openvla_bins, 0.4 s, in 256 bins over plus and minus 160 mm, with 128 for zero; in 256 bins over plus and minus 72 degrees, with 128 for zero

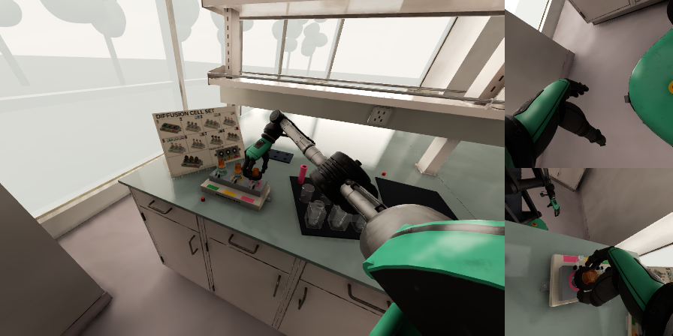R 15 21 668, -5 83 55, -81 28 -51, 54, tips 15 12 124, 24 81 125, 6 81 125, -10 40 66, -21 39 60. L -359 860 339, -12 92 36, 47 37 -80, 96, tips 15 12 123, 21 -106 124, 4 -106 125, -13 -107 122, -28 -104 102. Base. Head -32 28. Camera 1343, 5 -84 -54

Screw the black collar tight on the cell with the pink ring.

128 129 129 127 149 142 87 128 131 128 128 125 128 128 125 128 128 128 128 128 128 128 128 128 128 128 128 128 255 128 128 128 128 128 128 128 128 128 128 128 128 128 128 128 128 128 128 128 128
